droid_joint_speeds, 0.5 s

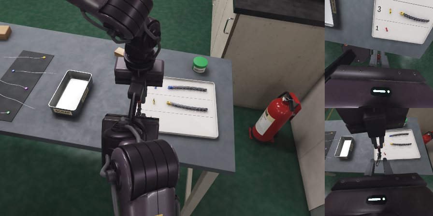R joints 61 22 -54 111 -70 -30 -87, 481 109 199, 38 65 -66, 87 -50 0, 24. L joints 129 29 -127 95 -71 31 32, 520 173 185, 0 0 -100, 88 -48 0, 9. Torso joints 689. Camera 351 -202 688, 33 51 -80, 89 -45 8

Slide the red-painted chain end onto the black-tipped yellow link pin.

[0.00, 0.00, 0.00, 0.00, 0.00, 0.00, 0.00, 0.78, 0.00, -0.02, 0.05, 0.06, 0.00, -0.01, 0.04, 1.00, 0.000]
